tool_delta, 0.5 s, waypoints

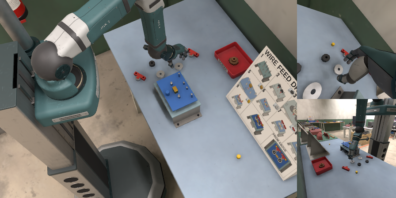R -16 1231 905, 0 100 0, 73 0 69, 51, tips 15 14 124, 24 80 125, 6 80 126. Base. Camera 2138, -10 86 50, 99 12 0

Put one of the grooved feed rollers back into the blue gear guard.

R500507541t500500500i500501500m500500500 B500500500
